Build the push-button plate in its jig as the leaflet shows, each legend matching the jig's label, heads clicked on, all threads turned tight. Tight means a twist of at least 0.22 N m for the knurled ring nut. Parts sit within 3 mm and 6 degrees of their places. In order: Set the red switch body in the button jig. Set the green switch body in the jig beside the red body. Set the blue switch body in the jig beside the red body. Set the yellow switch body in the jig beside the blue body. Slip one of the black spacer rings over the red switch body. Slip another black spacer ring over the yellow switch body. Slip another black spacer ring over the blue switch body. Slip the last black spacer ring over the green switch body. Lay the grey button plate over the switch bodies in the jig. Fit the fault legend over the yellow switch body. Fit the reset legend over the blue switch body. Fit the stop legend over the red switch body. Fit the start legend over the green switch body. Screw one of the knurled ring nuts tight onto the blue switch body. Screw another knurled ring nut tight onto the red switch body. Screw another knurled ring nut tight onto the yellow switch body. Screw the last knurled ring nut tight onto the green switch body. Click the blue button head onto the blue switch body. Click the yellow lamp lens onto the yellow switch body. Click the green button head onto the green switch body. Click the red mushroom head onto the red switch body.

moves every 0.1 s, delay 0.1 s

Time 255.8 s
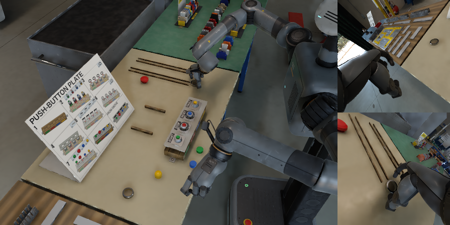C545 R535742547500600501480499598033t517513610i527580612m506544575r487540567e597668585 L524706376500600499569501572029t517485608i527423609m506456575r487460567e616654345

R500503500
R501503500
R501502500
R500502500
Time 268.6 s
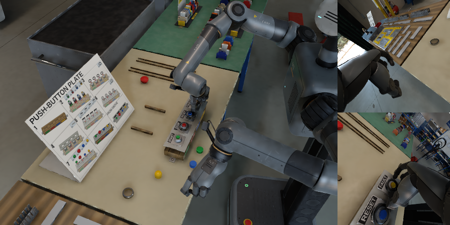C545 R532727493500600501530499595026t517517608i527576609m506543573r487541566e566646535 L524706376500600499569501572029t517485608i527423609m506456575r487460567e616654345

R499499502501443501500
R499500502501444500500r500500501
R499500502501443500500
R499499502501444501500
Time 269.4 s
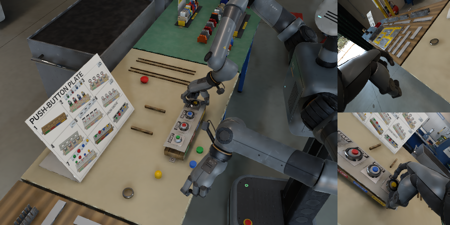C545 R531727494499600500401499517026t517517608i527576609m506543574r487541567e582633559 L524706376500600499569501572029t517485608i527423609m506456575r487460567e616654345

R498502501500470501500
R499502501499485500500
hold
hold
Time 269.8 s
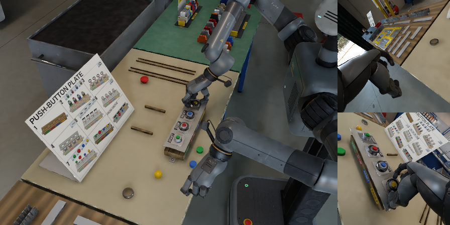C545 R530728494498600499402498479026t517517608i527576609m506543574r487541567e589635569 L524706376500600499569501572029t517485608i527423609m506456575r487460567e616654345

R499500500500500500500
hold
hold
Rt500503500i500497500
R501501500500502499500t500505500i500495500
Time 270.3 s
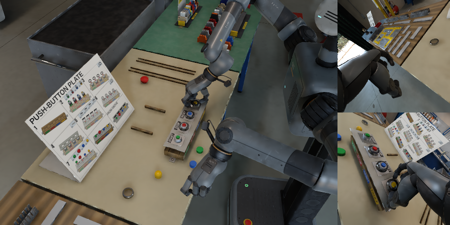C545 R530728494498600499402498479026t517517608i527576609m506543574r487541567e589635569 L524706376500600499569501572029t517485608i527423609m506456575r487460567e616654345

R501501500500504499500i500495500
R500500500500508500500i500499500
R501500500500516500500i500496498r500500499
R501500500500526500500t501505499i500493497m500500497r500500497e487494482
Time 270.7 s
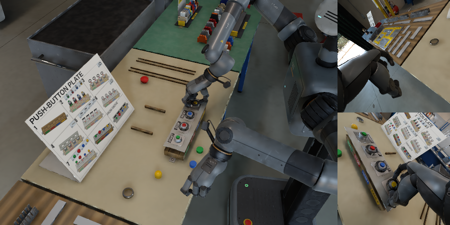C545 R530728494499600499401499485021t517521608i526572610m506543574r487541567e588635568 L524706376500600499569501572029t517485608i527423609m506456575r487460567e616654345

R502500500500539500500t501508498i499490496
R502500500500550500500m500500497r500500497
R502500499499556500500t501509497i499490496m500500497r500500497e472503457
R503500499499557500500i499490497m500500497r500500497
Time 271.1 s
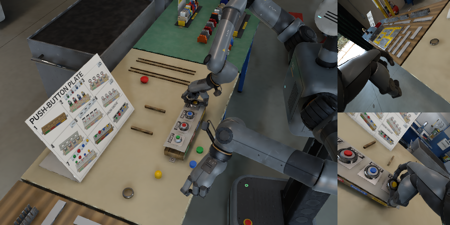C545 R531728494499600500408499539019t516522608i526571609m506543571r487541564e580634557 L524706376500600499569501572029t517485608i527423609m506456575r487460567e616654345

R503500499500556499500m500500497r500500497
R503500499500557499500m500500497r500500497
R503500498500557499500
R502500498499556500500t502509498m500500497r500501497
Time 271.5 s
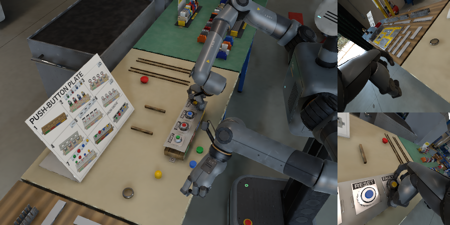C545 R531728494499600501469499595019t516522607i526570609m506544568r487541560e570640541 L524706376500600499569501572029t517485608i527423609m506456575r487460567e616654345

R502501498499556500500e491517485
R502501499499556499500e494512489
R501500498499555499500m500501498r500501499
R500501499499556500500
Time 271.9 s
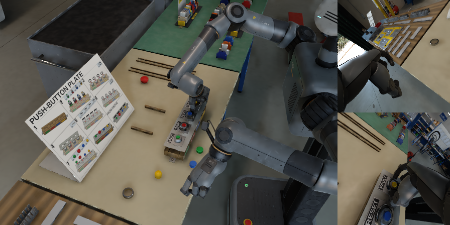C545 R532728493500600501550499587019t516522608i526570609m506544565r487542557e566647534 L524706376500600499569501572029t517485608i527423609m506456575r487460567e616654345

R499501499500556500500
R499501500500556500500e502513521
R499501500499557500500
R499501500499556500500
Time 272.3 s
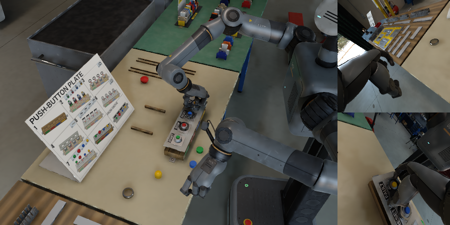C545 R531728492501600500599499511019t516522608i526570609m506545563r486543557e565655540 L524706376500600499569501572029t517485608i527423609m506456575r487460567e616654345

R499501501499556500500
R499501501499556500500
R499501501499557501500
R500500501499557501500
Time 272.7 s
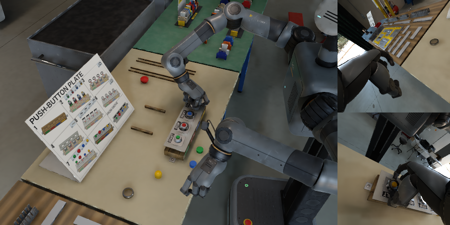C545 R530728492501600500581499442019t516522608i526570609m506545563r486543557e571657556 L524706376500600499569501572029t517485608i527423609m506456575r487460567e616654345

R500500502499557501500
R500500502499556501500t503510497
R500500502499556501500
R501500502499554501500
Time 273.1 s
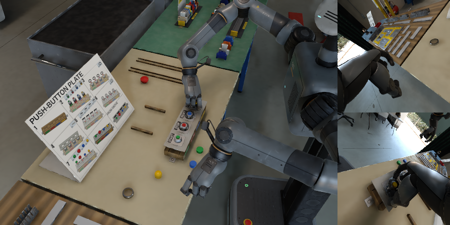C545 R530728493501600499500499400019t516522608i526570609m506545563r486543557e584653572 L524706376500600499569501572029t517485608i527423609m506456575r487460567e616654345

R501500501499543502500
R501500501499530502500
R501500500500516501500
hold
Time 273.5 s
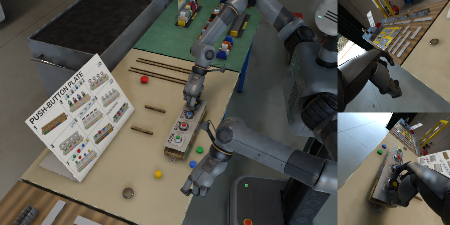C545 R530728493500600498448498415019t516522607i526570609m506545563r486543557e592641574 L524706376500600499569501572029t517485608i527423609m506456575r487460567e616654345

hold
hold
R501500500500498501500t502505499i500495499
R501499500500495500500t499500500i500499500
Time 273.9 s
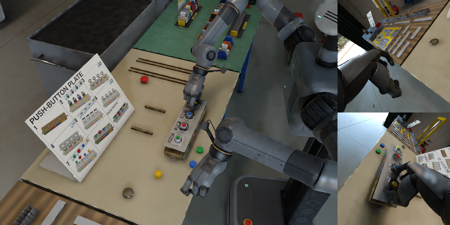C545 R530728493499600499445498417019t516522607i526570609m506545563r486543557e592638573 L524706376500600499569501572029t517485608i527423609m506456575r487460567e616654345

R500498499500487500500t500499500i500501500
R500498499500476500500t500498500i500501500
R500498499501462500500t500498499i500502499e487530502
R500499498501450500500t500497499i500502499
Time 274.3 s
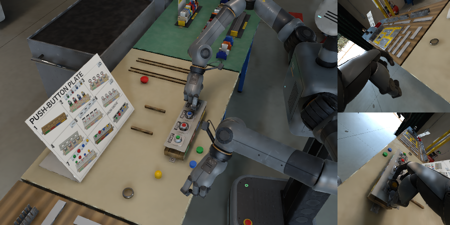C545 R530728493500600499468499405022t516520608i526573610m506545563r486543557e591645576 L524706376500600499569501572029t517485608i527423609m506456575r487460567e616654345

R501500497500444500500t500497500i500502500
R501501498500443500500t500498500i500502500m500499503r500499502e468518471
R502500498500442500500t501500500m500500506r500499505
R502500498501443501500m500500506r500499505
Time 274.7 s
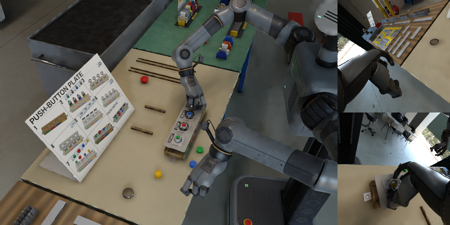C545 R530728492500600498548498413026t516517607i527575609m506544565r487542558e580656569 L524706376500600499569501572029t517485608i527423609m506456575r487460567e616654345

R503500499502443501500m500500506r500499506
R503500499502443501500m500500505r500499505e478498455
R503500500502443501500
R503500500502442501500m500500502
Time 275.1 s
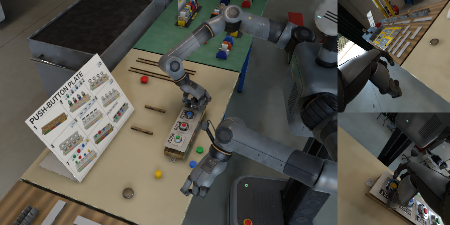C545 R531728492501600498598499478026t517517607i527575609m506544573r487541565e568658551 L524706376500600499569501572029t517485608i527423609m506456575r487460567e616654345

R503500501502443501500t500500501
R502500502502443501500
R502500503502443501500e500478480
R501500503502443502500
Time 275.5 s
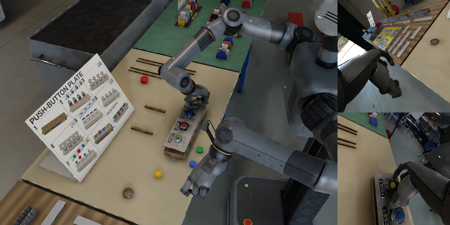C545 R532728492501600498587500550026t517517608i527575609m506544574r487540566e565655538 L524706376500600499569501572029t517485608i527423609m506456575r487460567e616654345

R500500503502442502500
R500500503502442501500t500500499
R499499503501443501500
R499499503500444501500m500500501r500500501
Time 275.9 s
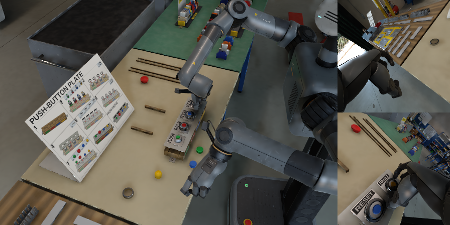C545 R532728493500600501508499600026t517517608i527575609m506544574r487540566e567644536 L524706376500600499569501572029t517485608i527423609m506456575r487460567e616654345

R499499503501444501500e517477522
R499499502501444501500
R498499501501444500500
R498499501501444500500
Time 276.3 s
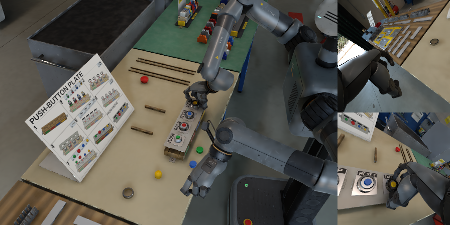C545 R532728494499600500438499579026t517517607i527575609m506544575r487540566e574635546 L524706376500600499569501572029t517485608i527423609m506456575r487460567e616654345

R498500501501444500500e528495542
R498500501500446500500
R498501501500456501500
R498502501500470501500
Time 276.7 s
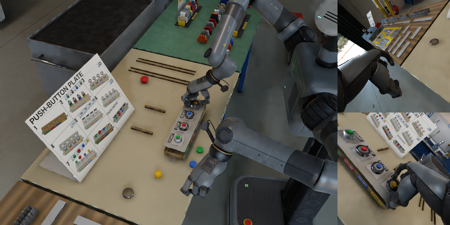C545 R531728494498600500400498499026t517517607i527575609m506544575r487540566e585633563 L524706376500600499569501572029t517485608i527423609m506456575r487460567e616654345

R498502500499485500500
R499501500499495499500
hold
hold
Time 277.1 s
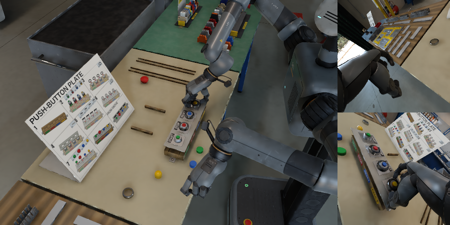C545 R530728494498600499402498478026t517517607i527575609m506544575r487540566e589635569 L524706376500600499569501572029t517485608i527423609m506456575r487460567e616654345

R500500501500501500500t500502500i500497500
R500500501500502500500t500505500i499495500
R500500500500505500500
R501500500500508500500i500501500e496495493
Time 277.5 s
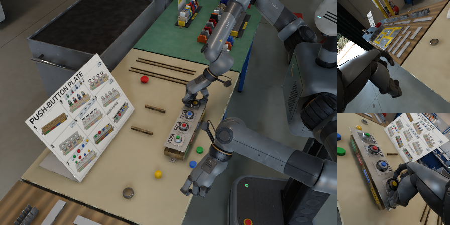C545 R530728494498600499402498481022t517520607i526573609m506544575r487540566e589635569 L524706376500600499569501572029t517485608i527423609m506456575r487460567e616654345

R501500500500516500500t500499500i500498499
R501500500500526500500t501503499i500494498m500500498r500500498
R502500499500539500500t501506499i499490497m500500497r500500497
R502500499500550500500t501508498i499490496
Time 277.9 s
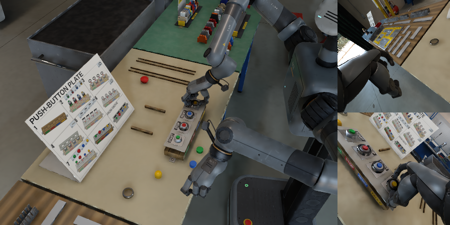C545 R531728494499600500401499511020t517521607i526571609m506544574r487541566e586634564 L524706376500600499569501572029t517485608i527423609m506456575r487460567e616654345

R503500499499556500500t501509498i499490497m500500497r500500497e472503457
R503500499499557500500m500500497r500500497
R503500499500557499500m500500497
R502501498500557499500t502509498m500500497r500500497
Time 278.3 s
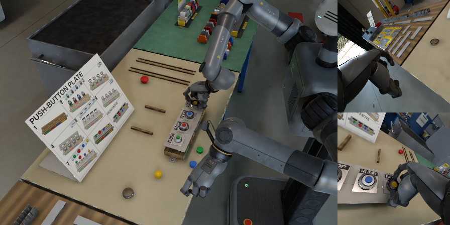C545 R531728494498600500440499580019t516522607i526571609m506544570r487541562e575635548 L524706376500600499569501572029t517485608i527423609m506456575r487460567e616654345

R502501498500556499500m500500497
R502501498499556500500e487521481
R501501498499556500500m500500497r500501498
R501501499499556499500e493516490
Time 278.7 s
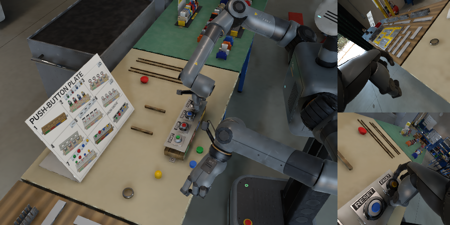C545 R532728493499600501520499598019t517522608i526571609m506544567r487541559e567644537 L524706376500600499569501572029t517485608i527423609m506456575r487460567e616654345

R501501499499556499500
R500501499499556500500m500501498r500501498e497516506
R499502499499557500500
R498502500499556500500
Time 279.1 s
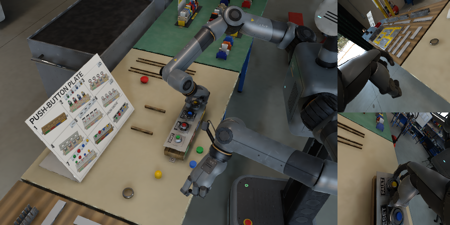C545 R532728492501600500586499550020t517522608i526570609m506545564r487542557e565651535 L524706376500600499569501572029t517485608i527423609m506456575r487460567e616654345

R499501501499556500500
R499501501499556500500
R499501501499557500500
R499501502499557500500
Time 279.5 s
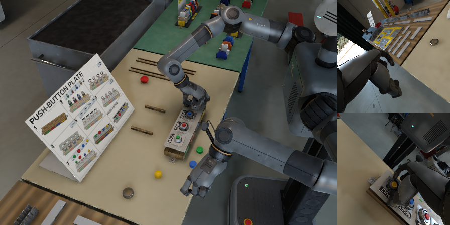C545 R531728492501600500595499470020t516521608i526570609m506545563r486542556e567657547 L524706376500600499569501572029t517485608i527423609m506456575r487460567e616654345

R499501502499557500500
R499501502499557501500
R500501502499557501500
R500501503499557501500
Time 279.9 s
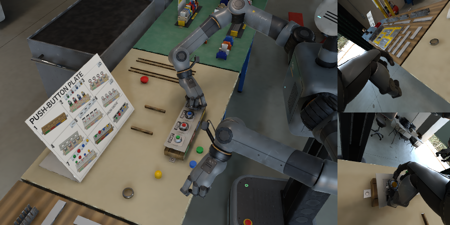C545 R530728492501600499541499409020t516522608i526570609m506545563r486542556e577656565 L524706376500600499569501572029t517485608i527423609m506456575r487460567e616654345

R500501503499556501500
R501501503499555501500e527467512
R501500502499544501500
R501500501499530501500
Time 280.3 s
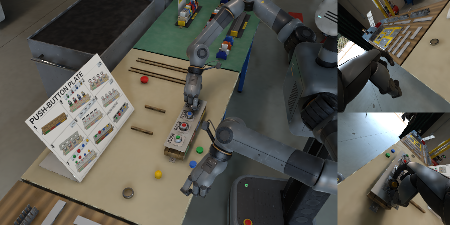C545 R530729493500600499462499407020t516522608i526570609m506545563r486542556e589647575 L524706376500600499569501572029t517485608i527423609m506456575r487460567e616654345

R501500501500516501500
hold
hold
hold
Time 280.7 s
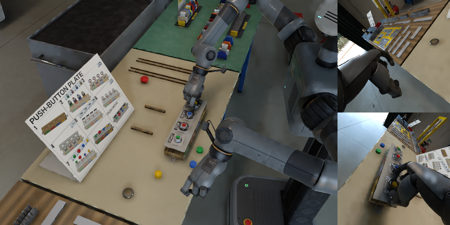C545 R530729493500600499444499417020t516522608i526570609m506545563r486542556e592638573 L524706376500600499569501572029t517485608i527423609m506456575r487460567e616654345

R501500500500498501500t502505499i500495499
R501500500500495501500t499500500i500499500
R501499500500487500500t500499500i500501500
R500498499500476500500t500498500i500501500
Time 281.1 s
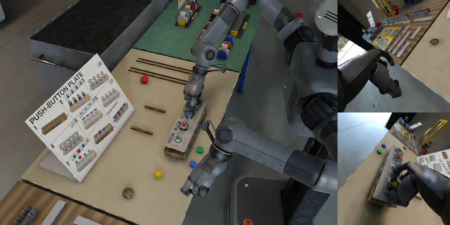C545 R530728493499600499449498414021t516521608i526571610m506545563r486542556e592639573 L524706376500600499569501572029t517485608i527423609m506456575r487460567e616654345

R500499499501462500500t500497500i500502500
R500499499501450500500t500497500i500502500
R500500498500444500500t500497500i500502499
R501500497500443500500t500499500
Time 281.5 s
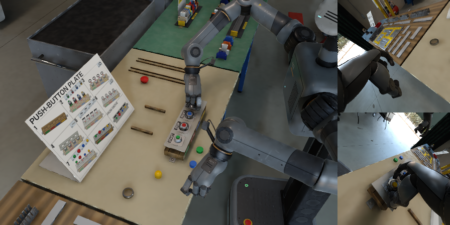C545 R530728493500600499507499400025t516518608i526574610m506545563r486542556e587651574 L524706376499600499569501572029t517485608i527423609m506456575r487460567e616654345

R502500497500442500500m500500502r500499502
R502500498501443500500t501500500m500499506r500499505e470505458
R502500499501443501500m500500506r500499505
R503499499502443501500m500500506r500499506
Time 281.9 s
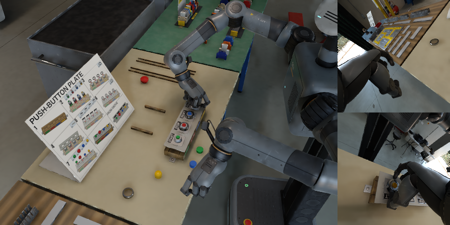C545 R531728492501600498580498440026t516517608i527575609m506544567r487541559e573658560 L524706376500600499569501572029t517485608i527423609m506456575r487460567e616654345

R503500500502442501500m500500505r500499505
R502500501502443501500m500499504
R502500501502443501500
R502500502502443501500e497481473
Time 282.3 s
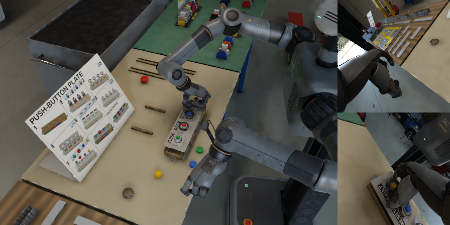C545 R532728492501600498598499520026t517517608i527575609m506544573r487540565e566657543 L524706376500600499569501572029t517485608i527423609m506456575r487460567e616654345

R502500502502443502500
R501499503502442502500
R500499503502443502500
R500500503501443501500
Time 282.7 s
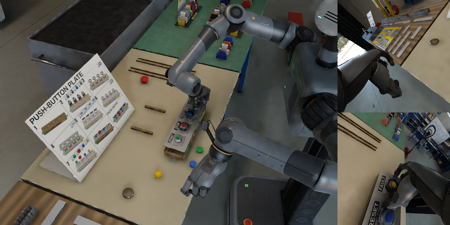C545 R532728493501600500549500587026t517517608i527575609m506544573r487540565e566649535 L524706376500600499569501572029t517485608i527423609m506456575r487460567e616654345

R499500503501443501500
R499499503501443501500m500500501r500500501
R499499502501444501500e516477521
R499499502501443501500m500500501r500500501
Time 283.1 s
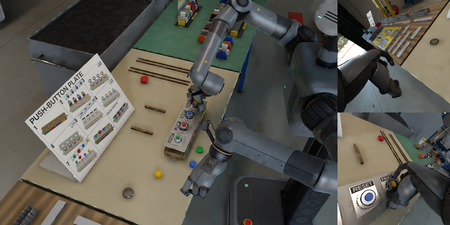C545 R532728494499600500467499594026t517517608i527575609m506544574r487540566e570640540 L524706376500600499569501572029t517485608i527423609m506456575r487460567e616654345

R498499502501443500500m500500501
R498499501501444500500
R498500501501444500500e528495541
R498500501500446500500
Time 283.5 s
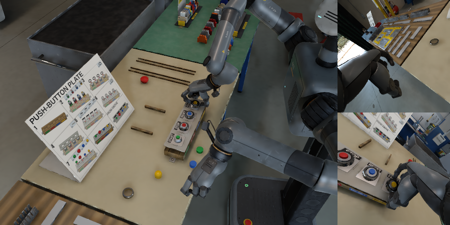C545 R531728494499600501407499537026t517517608i527575609m506544575r487540566e579633554 L524706376500600499569501572029t517485608i527423609m506456575r487460567e616654345

R498501500500456501500
R498502501500470501500
R498502501499485500500
R499501500
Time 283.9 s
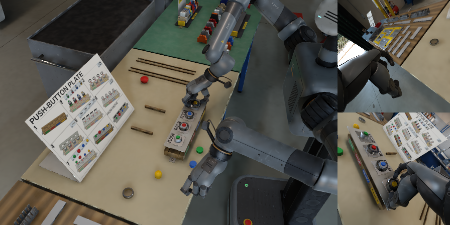C545 R530728494498600500402498480026t517517608i527575609m506544575r487540566e589634567 L524706376500600499569501572029t517485608i527423609m506456575r487460567e616654345

hold
R500500500500500500500
hold
hold
R500500500500501500500t501503500i500497500
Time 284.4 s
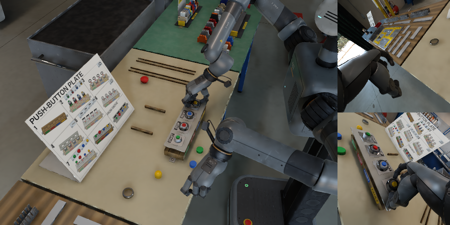C545 R530729494498600499402498479026t517517608i527575609m506544575r487540566e589635569 L524706376500600499569501572029t517485608i527423609m506456575r487460567e616654345

R500500500500502500500t500505500i499495500
R501499500500504500500
R501499500500508500500t500504500i500501500e496496493
R501500500500517500500t501504499i500495498m500500499r500500499
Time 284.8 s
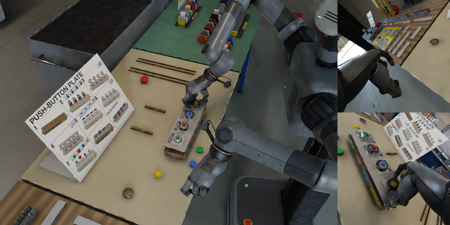C545 R530728494498600499401498483021t517520608i526572609m506544575r487540566e589635568 L524706376500600499569501572029t517485608i527423609m506456575r487460567e616654345

R501500500500527499500t502510497i499488495m500500497r500500497
R502500500499540499500t502514495i499483493
R502500499499552500500m500500497r500500497e473499460
R503500499500557500500t502516495i499484493m500500497r500500497
